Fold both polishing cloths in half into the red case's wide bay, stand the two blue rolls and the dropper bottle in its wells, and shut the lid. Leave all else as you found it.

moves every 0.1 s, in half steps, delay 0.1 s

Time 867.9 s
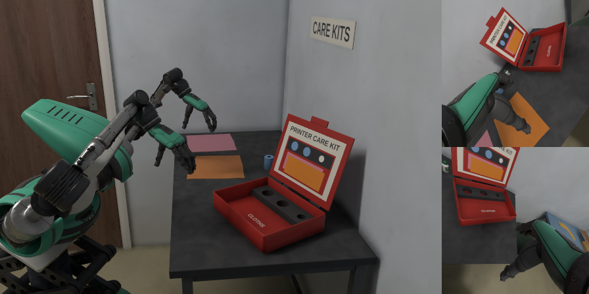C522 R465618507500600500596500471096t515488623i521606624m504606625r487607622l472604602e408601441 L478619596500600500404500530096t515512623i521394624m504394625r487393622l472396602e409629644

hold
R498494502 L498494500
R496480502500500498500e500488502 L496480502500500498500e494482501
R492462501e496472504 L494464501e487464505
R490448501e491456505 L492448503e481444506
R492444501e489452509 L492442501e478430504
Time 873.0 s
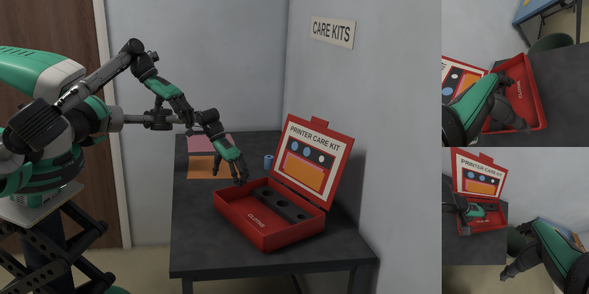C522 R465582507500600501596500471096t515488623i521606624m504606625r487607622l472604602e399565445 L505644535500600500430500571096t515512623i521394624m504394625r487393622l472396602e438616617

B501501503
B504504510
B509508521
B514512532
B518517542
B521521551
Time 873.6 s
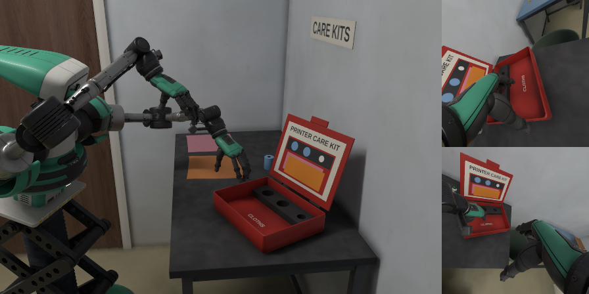C522 R471582518501600501598500478096t515488623i521606624m504606625r487607622l472604602e413565453 L509644549500600500425500566096t515512623i521394624m504394625r487393622l472396602e437616628

B524524560
B527527568
B529530574
B531532578
B532533582
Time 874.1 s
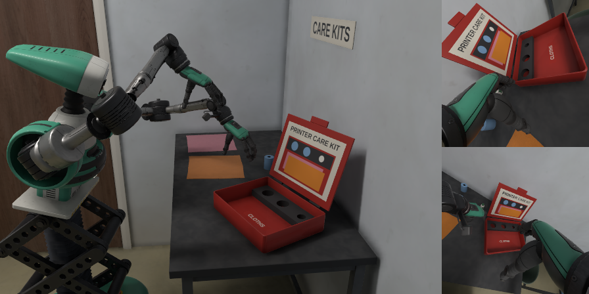C522 R487582558500600501600500501096t515488623i521606624m504606625r487607622l472604602e447565483 L517644597500600500412500547096t515512623i521394624m504394625r487393622l472396602e427616659

B533534584
B533534585
B533534583
B532533581
B531531577
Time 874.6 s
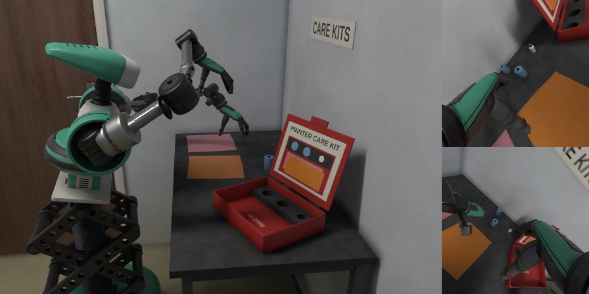C522 R494582613500600501595500531096t515488623i521606624m504606625r487607622l472604602e477565529 L511644659500600500402500519096t515512623i521394624m504394625r487393622l472396602e407616691

B529529571
B526526564
B523523557
B520518548
R498498496500500500500 B516515538
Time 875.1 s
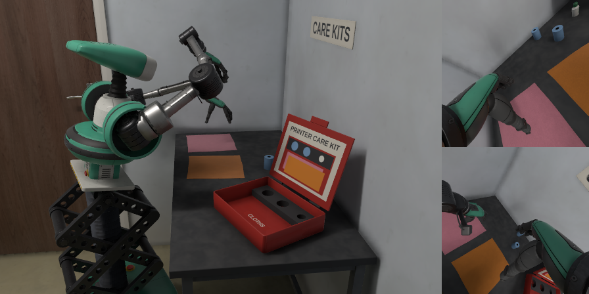C522 R487582656500600501585500552096t515488623i521606624m504606625r487607622l472604602e490564568 L493644705500600500400500495096t515512623i521394624m504394625r487393622l472396602e386616711

B511511528
B507507517
hold
hold
R501498494
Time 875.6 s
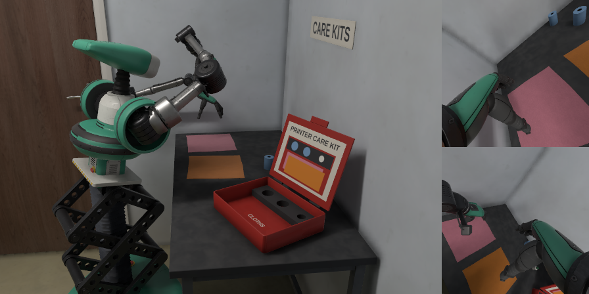C522 R483582669500600500581500558096t515488623i521606624m504606625r487607622l472604602e491564579 L485644718500600500401500488096t515512623i521394624m504394625r487393622l472396602e380616715

hold
hold
R501522508500502500500t500501500i500499500m500499500r500499500l500499500 L499504508t500499500i500501500m500501500r500501500l500501500
R505546513500504500500t500506501i500494501m500493500r500493500l500495503 L499508512t500494501i500506501m500507500r500507500l500505503
R508572521500506500500t500511501i500489501m500488500r500488500l500492504 L500514518t500489501i500511501m500512500r500512500l500508504
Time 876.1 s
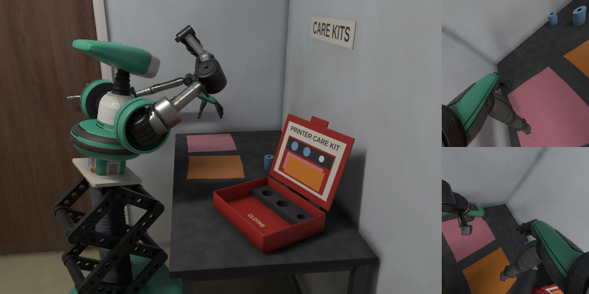C522 R483585669500600500582500557096t515489623i521604625m504606625r487606622l472603603e492566579 L485645718500600500401500488096t515511623i521396625m504395625r487394622l472397603e380617715

R509588527500508500500t500514501i500486501m500488500r500488500 L500516524t500486501i500514501m500512500r500512500
R511602531500508500500t500506500i500495500m500495500r500495500l501493503 L499520528500498500500t500496501i500502500m500500501r500506500l500505502
R511606531500510500500t500505500i500496500m500495500r500495500l501495502 L499520530t500486501i500506501m500503500r500505500l500505502
R511606531500510500500t500504500i500499500m500498500 L499520528t500497500i500503500m500504500
R511606531500510500500t500512500i500494500m500496500 L499518528t500500499i500503499m500504499
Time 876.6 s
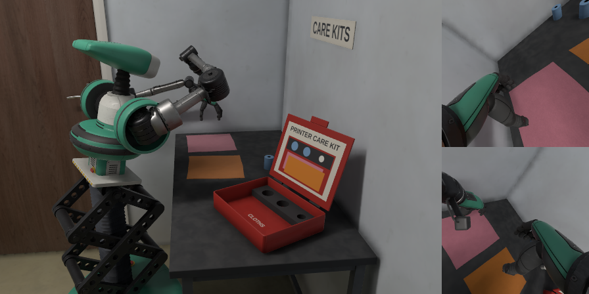C522 R486609676500600500586500551073t515503624i521591626m504592625r488592622l473593608e495576585 L485650724500600500401500487071t515494625i521409626m504406626r488408622l472407608e379618714

R511606531500508500500t500502500i500500499m500499500 L499520528t500503499i500498499r500501500
R513606531500508500500t500497500i500500499m500499500 L499520528t500488499i500505500m500504499
R511606531500510498500i500501500 L499520526500498500500t500499500i500501500m500502500
R511606531500510498500 L500520524t500503500
R511604531502510500500 L500520522
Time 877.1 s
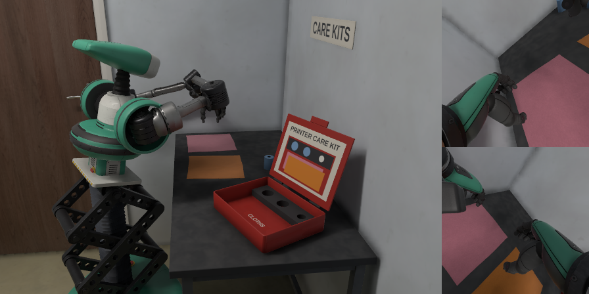C522 R489637685500600499590500544070t515505624i521589625m504590625r488590622l473592608e494588593 L485655732500600500401500487064t515491625i521412625m504411625r488410622l472408608e380620714

R511602529502508500500 L500522522
R510594523500508500500 L500524520
R506582517500506498500 L500530518
R503572510 L499542514
R499566506 L499554508
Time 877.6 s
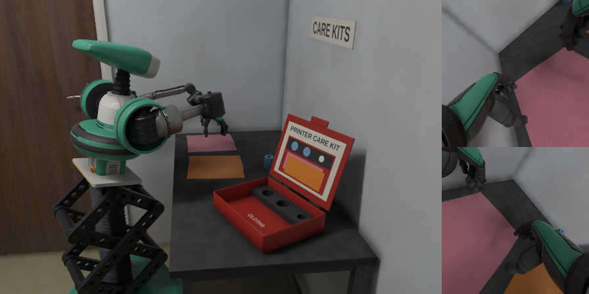C522 R492661691500600499593500538070t515504624i521589625m504590625r488590622l473592608e491599600 L485662737500600500401500486070t515495625i521411625m504410625r488410622l472408608e381622713

R500558500 L500556504
R500546500 L500548502
R500526498 L500526500
hold
L500498498
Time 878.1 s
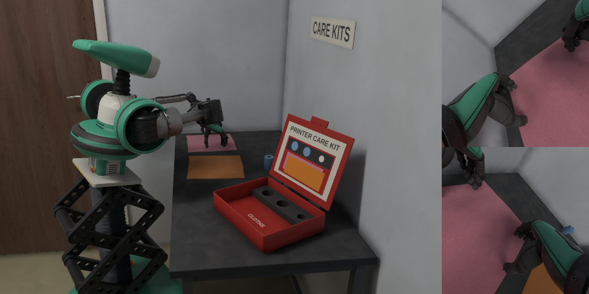C522 R492673692500600500593500538070t515504624i521589625m504590625r488590622l473592608e490604601 L485673738500600500401500486070t515495624i521411625m504410625r488410622l472408608e381626712

hold
hold
hold
R494500499 L498504498
R484498498502498502500 L497512494500502500500
R480502498502496502500 L495518493500504500500
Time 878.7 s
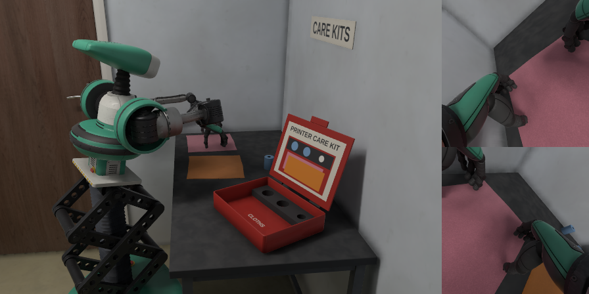C522 R490673691500600500592500538070t515504624i521589625m504590625r488590622l473592608e490604601 L485674737500600500401500487070t515495624i521411625m504410625r488410622l472408608e381626712

R488508499 L496518496
R496514500 L500516500
R500514500 L502514500
R500512500 L500512500
R500510500
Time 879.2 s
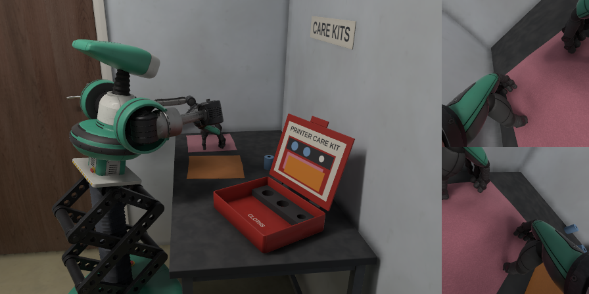C522 R489676691499600501592500539070t515504624i521589625m504590625r488590622l473592608e490605601 L485677737501600500401501488069t515496624i521411625m504411625r488410622l472408608e380627712

R500508500m500499500 Li500499500
R500510500 L498510500m500499501
hold
R500508500
Rm500499501
hold
Rt500501500 Lm500499501
hold
Lm499498501
L500510500
Lt501501500
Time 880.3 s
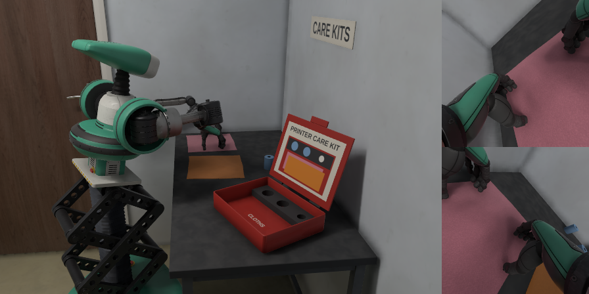C522 R489676691500600501592499539070t515504624i521589625m504590625r488590622l473592608e490605602 L485677737501600500401501488070t515496624i521411625m504411625r488410622l472408608e380627712

Lt501501500m500498501
R500506500 L498508500
Rm500498501
Rt500501500
hold
Lm500498501
hold
L500508500498500500500
R500508500500500500500 L500510500
hold
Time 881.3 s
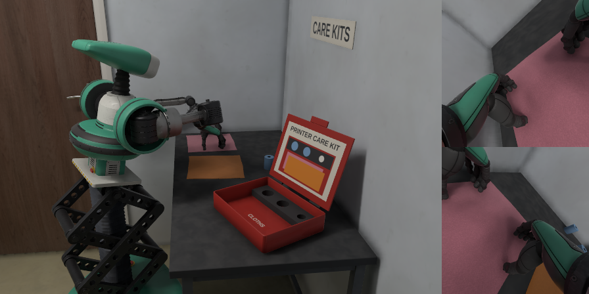C522 R489676691500600501592499539070t515504624i521589625m504589625r488590622l473592608e489605602 L485677737502600500401502488070t515496624i521411625m504411626r488410622l472408608e380627712

Rm501499501
hold
Rm501499500
Lm501497500
Lt500499500
hold
Lt502485500i500513500m500511500r500512500l498505501
Rm500499500 Lt502478501i502506502m499507502r498510501l498513503
Rt500502500 Lt502475500i502514499m499513498r497513499l498513503
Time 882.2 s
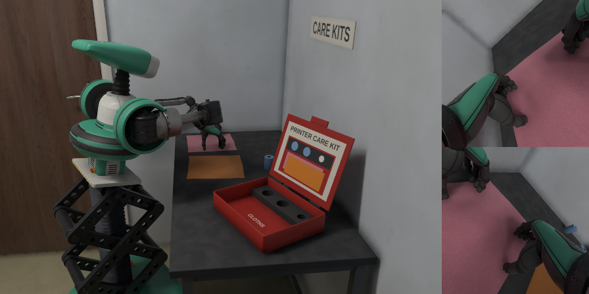C522 R489676691501600501592499539070t515504624i521589625m504589625r488590622l473592608e489605602 L485677737502600500401502488059t516490625i521419626m504413626r487419622l470414610e380627712

Lt502475499i501514499m500513498r499513498l499513502
Lt503474497i500514498m500513497r500513497l500513501
Lt503474497i499513497m500512497r501512497l500513500
Rt500500501 L506512501t503474495i499513496m500511497r501512496l502512499
Lt504474494i499511496m501510497r502511497l504511498
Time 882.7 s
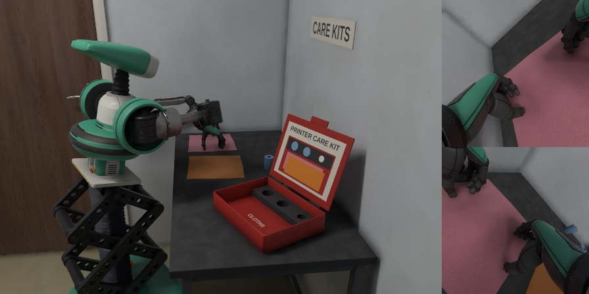C522 R488676691501600501592499539069t515505624i521589625m504590625r488590622l473592608e489605602 L484676737500600500401500488020t517472626i522440622m503434622r486438618l470436611e380627712

Lt503478494i499510497m501509497r502509497l504510498
Li499509497m501509497r501509497l503508498
Li499508498m500509498r501509497l502505498
Ri500498500m500499500r500495500l500495501 Li499509497m500508498r501508497
Rt500506500i500496500m500498500r500493500l500493501 Li499509496m500509497r501507497l501502498
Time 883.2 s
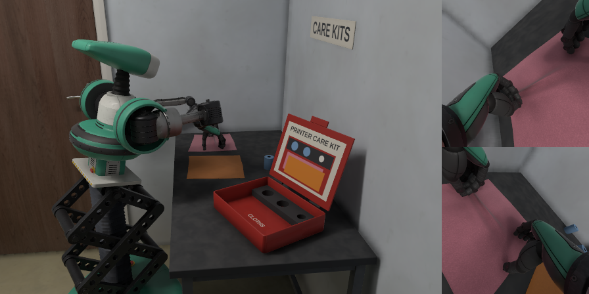C522 R489676691500600501592499539069t515504625i521588625m504589625r488589622l473590608e490605602 L485677737501600500401501488000t519458623i521449621m504448618r489454613l475448608e380628712

Rt500505499i500493500m500493500r500493500l499497500 Li499510495m501509496l501502498
Rt502520500i501490501m500491501r499490500l498489502 Ll501503498
Rt502522501i502492501m499491501r497490500l498487502 Lt502491497l501503498
Rt502524500i501486499m499487498r498487498l499487501 Ll502503498
Rt503526498i500487498m500487498r500487497l500487500 Ll501502498
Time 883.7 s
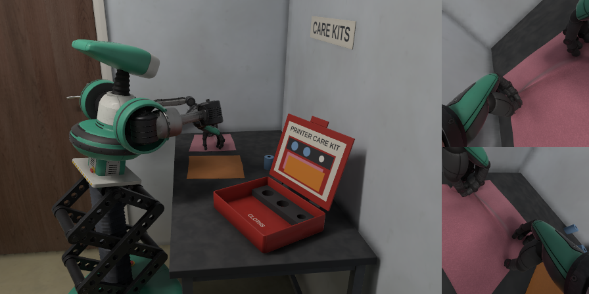C522 R488675691500600501592500540048t515514626i523574626m503580626r485573621l471573611e490605602 L485677737501600500401501488000t519459623i520449620m506456615r489458611l476452605e380628712

Rt504528496i499487497m501487496r502488496l501488499 Ll501502498
Rt505527495i499487496m501489497r502488496l502488498 Ll501502498
Rt505526494i499488496m500489497r501490497l503489498 Ll501502498
Rt504521495i499490497m500491498r501491497l504490497
Ri499491498m500491498r501491497l504491497
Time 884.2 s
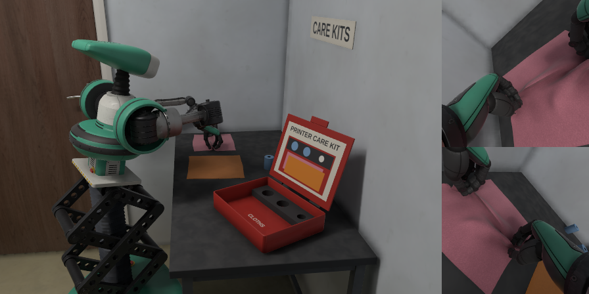C522 R488676691500600501592500539003t518540623i521555621m504561621r487554615l474554608e490605602 L485677737501600500401501488000t519459623i520450620m505456615r489458611l478455602e380628712

R504506500i499491497m501491497r501491497l502494497
Ri500490496m501491497r501492497l501496497
Ri500489495m501491496r501494497l501498498
Rm500491496r501496498l501498498 Lt500494498i501504499m500497503r500496503l499496502
Rm500491496l501498497 L500504502t495515501i501482506m499481510r499482509l494480507
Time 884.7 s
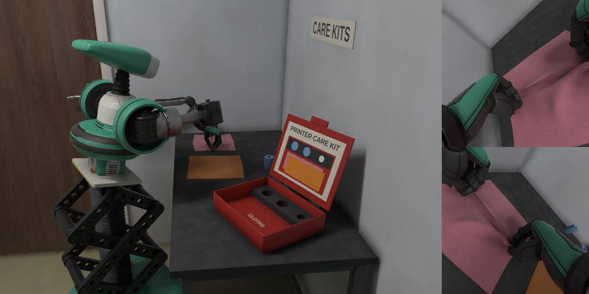C522 R489676691500600501592499539000t519539624i522554622m505550618r489543611l477547604e490605602 L485677737501600500401501488000t519459623i520449621m506455616r489457612l477455602e380628712

L498498504t495524501i501479505m499476509r499477509l495474507
Rl501499498 L498492504t495532500i500476503m498472506r499476506l497479504
Ri498489495 L500490502t497529498i500481500m499484501r499479503l498482501
L502486500t500509500i500490500m499489501l500488500
L502486500t501497501i500497500
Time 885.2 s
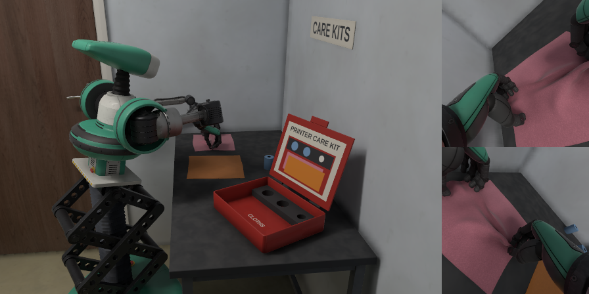C522 R489676691500600501592499539000t519539624i521554622m505547617r489542610l478545601e490605601 L485675737501600500401501488057t513493623i521419625m504423625r487423622l471421609e380627712

L500490502i500501500m500498500l501497500
Ri500489495 L500496502t501495500
Lt501498500i500501500
hold
hold
hold
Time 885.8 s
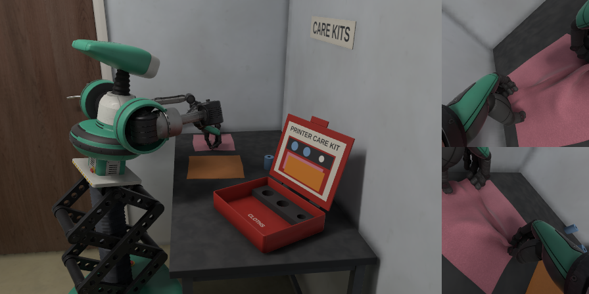C522 R489676691500600501592499539000t520539624i522553622m505547617r489542610l478545601e490605601 L484674737501600500401501488050t515486624i521420625m504421625r487421622l472418609e380626712

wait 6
L500502502
hold
hold
hold
L502502500502500498500
L502506500
L502512500
L502516500
L500516500
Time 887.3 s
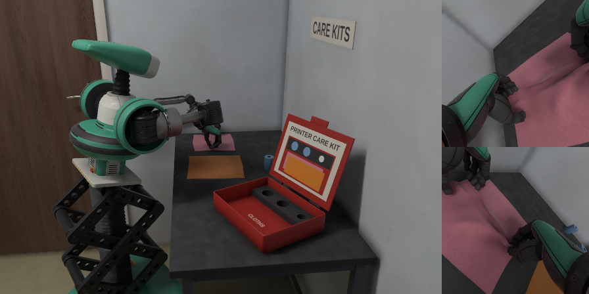C522 R489676691500600501592499539000t520538624i522553622m505547617r489542610l478545601e490605601 L485675737502600501401502488050t515486624i521420625m504421625r487421622l472418609e380627712

L500514500
L500512502
L500512502
hold
L500510500
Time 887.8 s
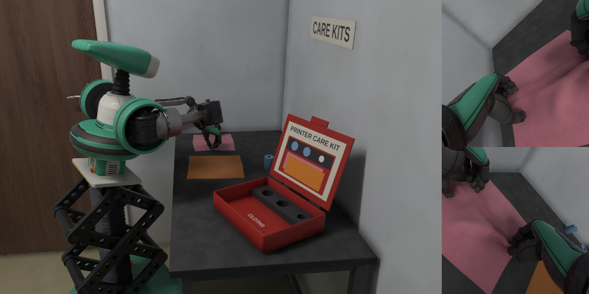C522 R489676691500600501592499539000t520539624i522553622m505547617r489542610l478545601e490605602 L485677737502600501401502488051t515486624i521420625m504421625r487421622l472418609e380628712

Lt500499500
hold
Lt500499500m500499501
hold
hold
hold
L500508502
hold
Lt500498500
Lm500498500
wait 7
Lm500499501
hold
hold
Lt501492500i500508500m500509500r500509500l500507500
Lt501485501i502506501m499506502r498506502l499512501
Lt501480500i501513498m500513497r499513497l499512500
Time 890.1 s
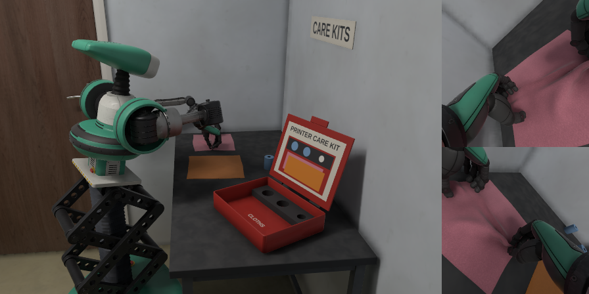C522 R489676691500600501592499539000t520539624i522553622m505547617r489542610l478545601e490605601 L485677737502600501401502488045t515484625i521425626m504423626r487426622l472422610e380628712

Lt502479498i501513497m500513496r500513497l500512499
Lt503476496i500513497m500513496r501513496l501512499
Lt503476495i499511497m500511496r502512495l502511498
Lt503481495i499510497m501511496r502512495l503511497
Lt502485495i499511496m501510495r502511495l504510496
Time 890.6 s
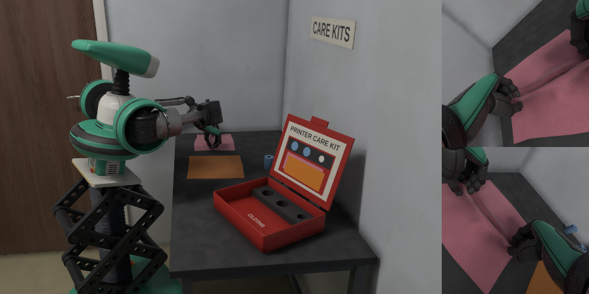C522 R489676691501600501592499539000t520539624i522553622m505547617r489542610l478545601e490605601 L485677737502600501401502488007t517462624i522440623m504442621r488445617l473442608e380628712

Lt502486496m501509496r501509495l504509496
Lm500509496r501507496l503507496
Lt503487496i498510497m500508497l502505497
L502508500i499510497l501502498
Li499510496r500501500
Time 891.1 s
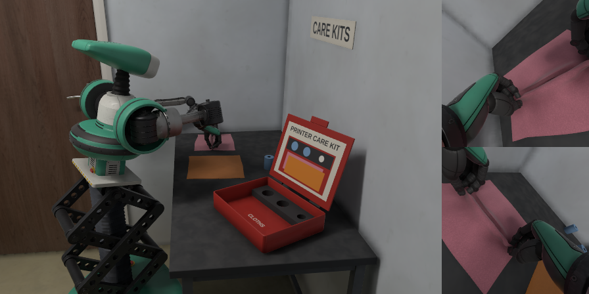C522 R489676691500600501592499539000t520539624i522553622m505547617r489542610l478545601e490605601 L485677737502600501401502488000t518460624i521445622m504453617r489457611l478455602e380628712

R500506500 L500506498i499511495
R500500502498500500500 L500500498498500502500i499511495
R500492502 L500492498
R500480502 L500480498
R500468498 L498468498i498511495
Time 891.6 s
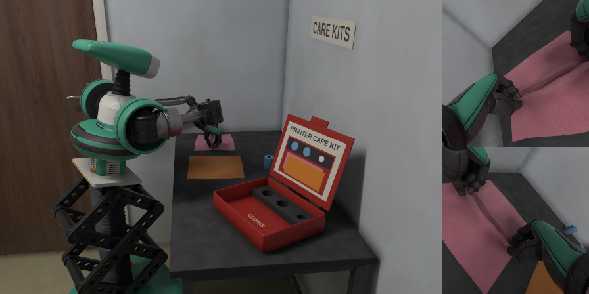C522 R489674692500600500592500539000t520538624i522553622m505546616r489542610l478545601e490604602 L485675737501600500401501488000t518461625i522447622m504454616r489458611l478455601e380627712

R498462498 L498460500
R498468500 L500466500
R500484502 L500482500i499511494
R502496500
hold
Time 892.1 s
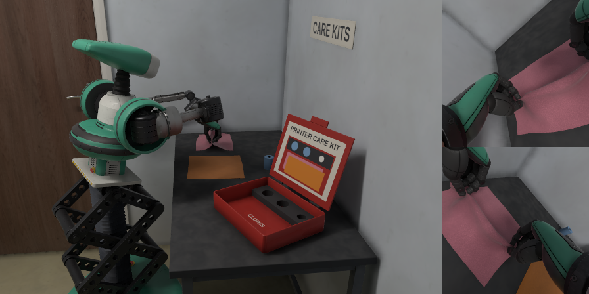C522 R489668692501600500592499539000t520538624i522553622m505546616r489542610l478545601e490601601 L485669737501600500401501488000t518462625i520448621m504455616r489458611l478455601e380625712

hold
hold
hold
L500500498
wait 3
R498476500 L498476500
R498452500 L498450500
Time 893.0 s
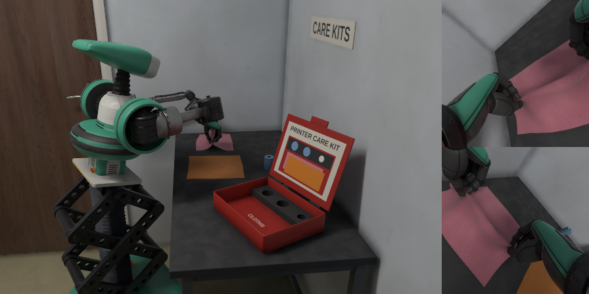C522 R489668691501600500592499539000t520538624i522553622m505546616r489542610l478545601e490600601 L485669737501600500401501488000t518462625i520448621m504455616r489458611l478455601e380625713

R500424500 L498420500
R500412498 L498408498
R500402500 L500398498
R500402500 L500400498e514464505
R500400498 L500400498e516460506
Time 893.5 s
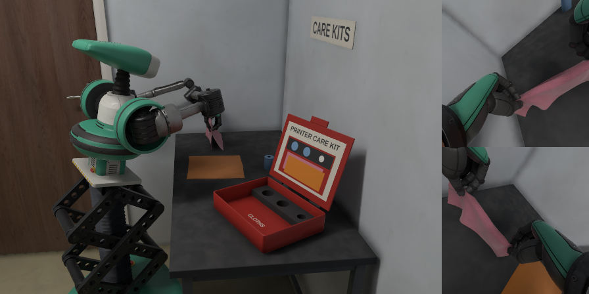C522 R489647692501600501592499539000t520538624i522553622m505546616r489542610l478545601e490590599 L485647737502600500401502488000t518462625i520448621m504455616r489458611l478455601e382617714

R505404490 L503402490500498500500e518460504
R520422466500498500500 L512418463500494500500
R536442439500494500500 L521440432500492500500
R551470417500490502500 L529470409500488500500
R558490405500488502500 L535488397498486500500
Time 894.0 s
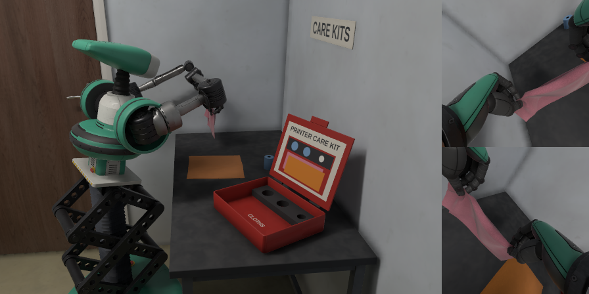C522 R494627683501600501591499542000t520538624i522553622m505546616r489542610l478545601e496582587 L488627727502600500401502484000t518462625i520448621m505455616r489458611l478455601e386611714

R560500402500488502500 L535500391498486500500
R560502402500488502500 L533500391500486500500
R558502401500488502500 L533502391500486500500e546494487
R558502401500488500500 L535500391498486500500
R560500402500488500500 L535502391498486502500
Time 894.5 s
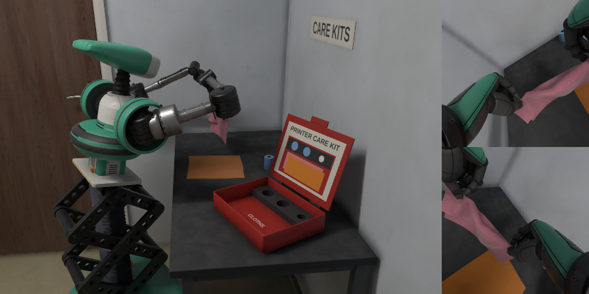C522 R509627658500600501586499551000t520538624i522553622m505546616r489542610l478545601e506585557 L496627700502600499404502471000t518462625i520448621m505455616r489458611l478455601e397611711

R560502404500488502500 L533502391498486502500
R560502404500488502500 L533500391500486500500
R558502403500488502500 L535500391500486498500
R558502401500488502500 L535500391498486498500e569486455
R558502401500488502500 L533502393498486500500
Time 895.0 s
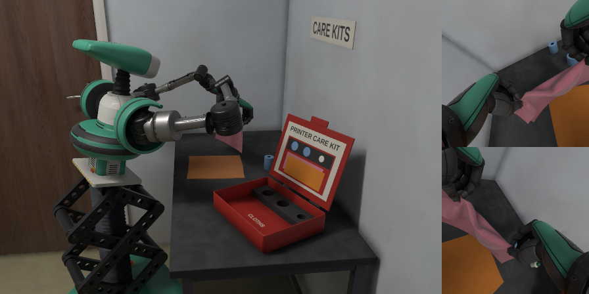C522 R525628633499600502580500561000t520538624i522553622m505546616r489542610l478545601e503592529 L505627671502600498409501459000t518462625i520448621m505455616r489458611l478455601e415609702

R560500402500490502500 L533500393500486500500
R560500404500490500500 L533502393500486500500
R558502407500488500500 L533502395500488500500
R553502413500488500500 L530500403498488500500
R541500430500492502500 L524500422498490500500
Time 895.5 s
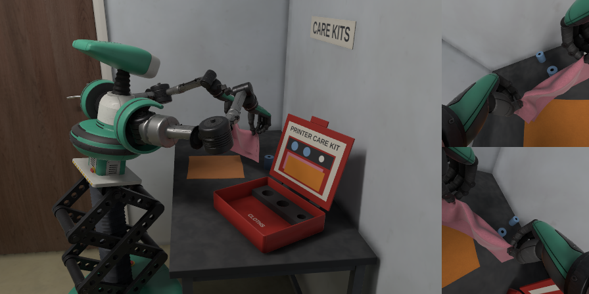C522 R540628608498600502573500568000t520538624i522553622m505546616r489542610l478545601e494598510 L514628644502600498414500449000t518462625i520448621m505455616r489458611l478455601e432606684

R529500451500494500500 L516500445500492498500e527486456
R515498475 L507500473
R505498492
L500500500
hold
